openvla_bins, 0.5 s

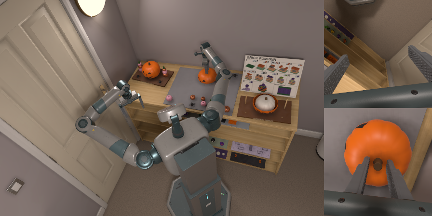R 407 -338 2114, 20 61 76, 31 -78 55, 36. L -201 21 1723, 20 62 76, -86 49 -17, 128. Base. Camera 1581, -20 -61 -76

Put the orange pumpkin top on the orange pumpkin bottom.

128 128 128 128 128 128 0 128 128 128 128 128 128 255 128 128 128
